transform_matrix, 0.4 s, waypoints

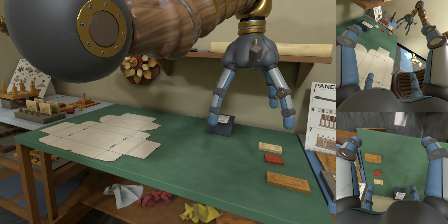R 629 -414 229, 6 -8 -100, 61 79 -3, 195, tips 0 -110 179, 109 0 179, 0 109 179, -109 0 179. L 752 312 351, 0 -97 -26, -25 -25 93, 195, tips 0 110 179, 110 0 179, 0 -110 179, -110 0 179. Base. Camera 81 -422 360, 89 37 -27, 39 -92 4
right matrix: -0.788 0.613 0.056 0.629 0.609 0.789 -0.081 -0.414 -0.093 -0.030 -0.995 0.229; gripper: 0.195; thumb: 0.000 -0.110 0.179; index: 0.109 0.000 0.179; middle: 0.000 0.109 0.179; ring: -0.109 0.000 0.179
left matrix: 0.967 -0.254 -0.002 0.752 -0.067 -0.250 -0.966 0.312 0.245 0.934 -0.259 0.351; gripper: 0.195; thumb: 0.000 0.110 0.179; index: 0.110 0.000 0.179; middle: 0.000 -0.110 0.179; ring: -0.110 0.000 0.179
base: 0.000 0.000 0.000

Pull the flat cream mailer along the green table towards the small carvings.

right matrix: -0.832 0.554 0.005 0.637 0.553 0.831 -0.065 -0.340 -0.040 -0.052 -0.998 0.202
